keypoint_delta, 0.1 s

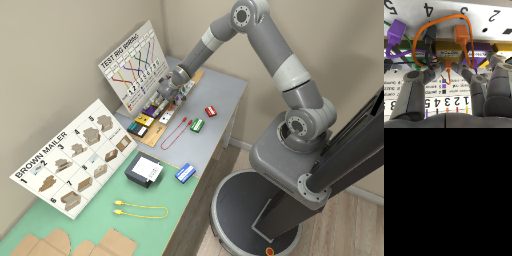R -183 923 845, -53 83 15, -39 -8 -91, 8, tips 0 -16 175, 30 96 176, 0 15 178, -30 96 176. Base. Camera 1777, 0 82 58, 100 0 0

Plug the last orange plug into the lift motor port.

R498508500502502490508503505t500521490i500500500m500465480r500501499 B500500500
